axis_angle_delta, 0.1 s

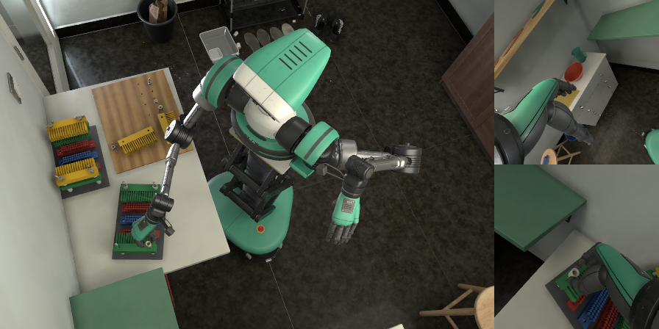R 597 -67 144, 7 20 -98, 93 -36 0, 5, tips 15 32 124, 16 60 125, 7 45 62, -10 42 56, -22 42 51. L 198 401 482, 1 0 -100, -87 -50 -1, 96, tips 15 12 123, 21 -106 124, 4 -106 125, -13 -107 122, -28 -104 102. Base. Camera 727 388 1766, -35 -22 -91, -65 75 7

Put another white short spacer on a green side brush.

right position: 0.0 0.0 -2.4; rotation: 0.34 -0.90 -0.27 0.1; gripper: 0.0; thumb: 0.1 1.1 -0.3; index: 0.2 -1.2 -0.4; middle: 0.0 0.0 0.0; ring: 0.0 0.0 0.0; little: 0.1 -0.1 0.0
left position: 0.0 0.0 0.0
base: 0.0 0.0 0.0
